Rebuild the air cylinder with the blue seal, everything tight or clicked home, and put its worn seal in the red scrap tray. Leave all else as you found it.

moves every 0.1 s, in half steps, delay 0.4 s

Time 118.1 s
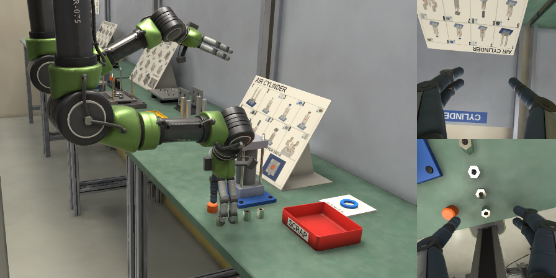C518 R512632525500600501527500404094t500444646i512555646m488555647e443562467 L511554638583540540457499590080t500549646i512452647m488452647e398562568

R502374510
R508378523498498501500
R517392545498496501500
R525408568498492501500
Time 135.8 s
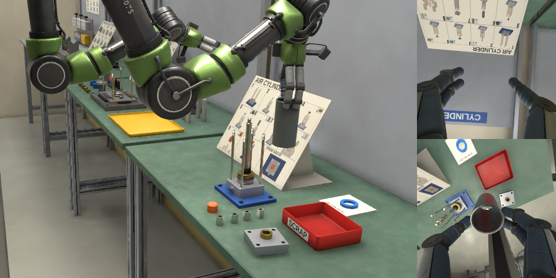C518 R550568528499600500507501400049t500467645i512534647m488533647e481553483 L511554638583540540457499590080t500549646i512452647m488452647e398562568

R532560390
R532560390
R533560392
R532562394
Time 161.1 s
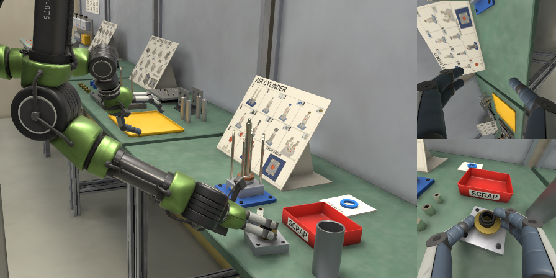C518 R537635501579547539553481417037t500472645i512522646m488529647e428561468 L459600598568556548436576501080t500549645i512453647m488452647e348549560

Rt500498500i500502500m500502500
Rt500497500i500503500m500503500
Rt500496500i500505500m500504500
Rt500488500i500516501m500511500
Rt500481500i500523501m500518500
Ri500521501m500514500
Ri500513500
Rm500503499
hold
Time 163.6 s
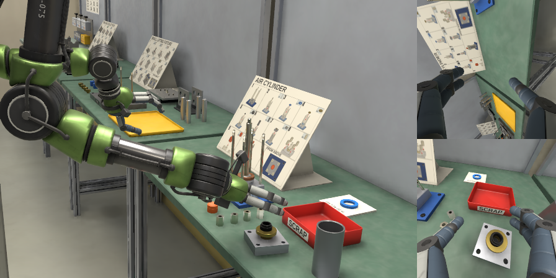C518 R537622511579547539553481417082t500450646i512549647m488549646e423560465 L459600598568556548436576501080t500549645i512453647m488452647e348549560

R436516609
R434520608
R435524605
R450524600
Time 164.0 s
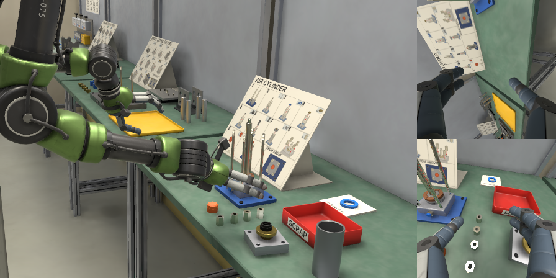C518 R527622530579547539553481417082t500450646i512549647m488549646e422559456 L459600598568556548436576501080t500549645i512453647m488452647e348549560

R476524596
R516518581
R548514564
R567508549
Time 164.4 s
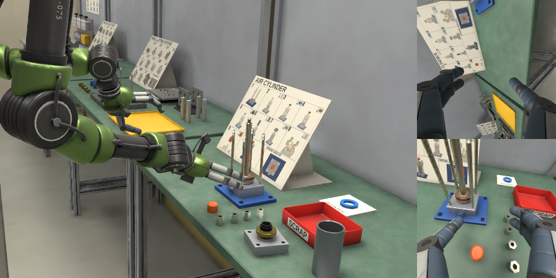C518 R516625549579547539553480417082t500450646i512549647m488549646e431560452 L459600598568556548436576501080t500549645i512453647m488452647e348549560

R571506543
R565504539
R556502534
R536500523
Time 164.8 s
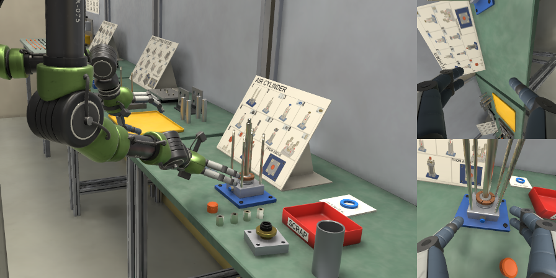C518 R516629564579547540553481417082t500450646i512549647m488549646e440562461 L459600598568556548436576501080t500549645i512453647m488452647e348549560

hold
hold
hold
hold
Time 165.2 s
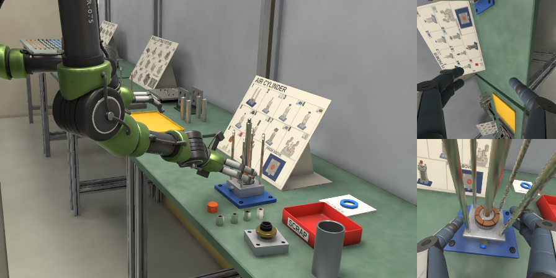C518 R528630571579547540553481418082t500450646i512549647m488549646e447562472 L459600599568556547436576501080t500549645i512453647m488452647e348549560

hold
hold
hold
hold
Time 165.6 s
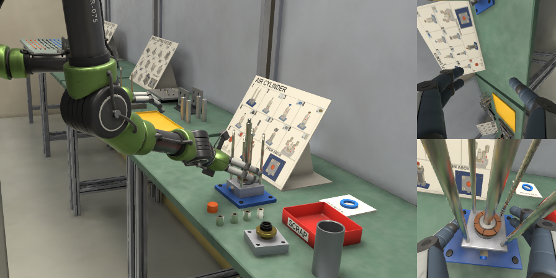C518 R531630573579547540553481418082t500450646i512549647m488549646e449562474 L459600599568556547436576501080t500549645i512453647m488452647e348549560

hold
R499500498
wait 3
Rt500508500i500492500m500491500
R497498499500502500500t500512500i500489500m500488500
Rt500512500i500489500m500488500
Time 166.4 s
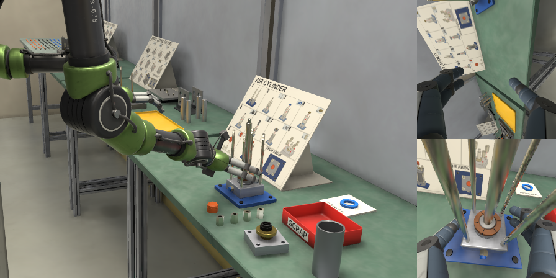C518 R530630573579547540553481418082t500450646i512549647m488549646e449562474 L459600598568556547436576501080t500549645i512453647m488452647e348549560

Rt500512500i500488500m500488500
R499498498t500512500i500488500m500488500
Rt500502500i500498500m500499500
Rt500506499i500496499m500496500
Rt500508498i500494498m500494499
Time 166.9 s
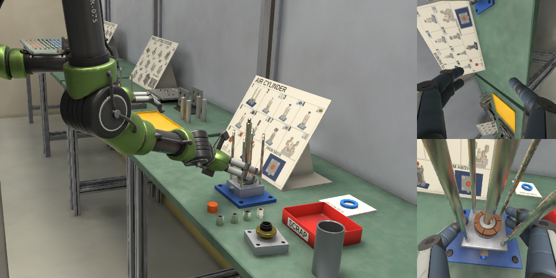C518 R530630573579547539553481417062t500460646i512539647m488539646e449562474 L459600599568556547436576501080t500549645i512453647m488452647e348549560

Rt500510498i500492499m500491499
Ri500494499
Rt500508498i500496499m500490498
L499498498
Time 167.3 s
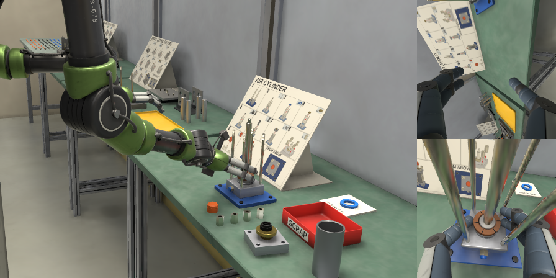C518 R530630573579547539553481417047t500468646i512532647m488532647e449562474 L459600598568556547436576501080t500549645i512453647m488452647e348549560

Ri500498500m500489498
hold
hold
R499480498
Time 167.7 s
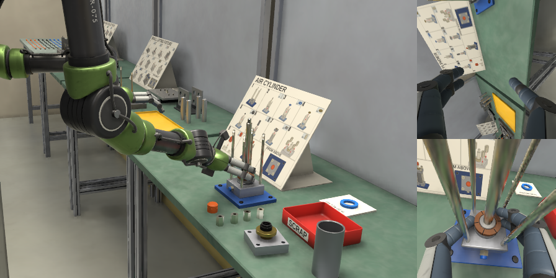C518 R530630573579547539553481417039t500472645i512525645m488531647e449562474 L459600599568556547436576501080t500549645i512453647m488452647e348549560

R499460498
R499438498
R499422498
R499404498
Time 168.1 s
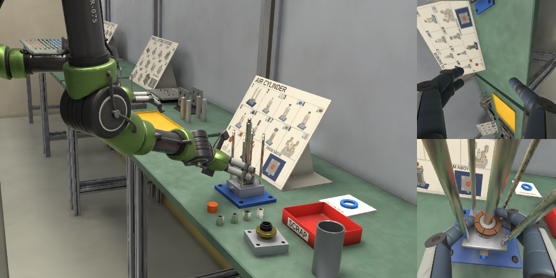C518 R530630573579547539553481417039t500472645i512524645m488531647e449562474 L459600599568556547436576501080t500549645i512453647m488452647e348549560

R499388498
R499378498
R499374498
R499372498
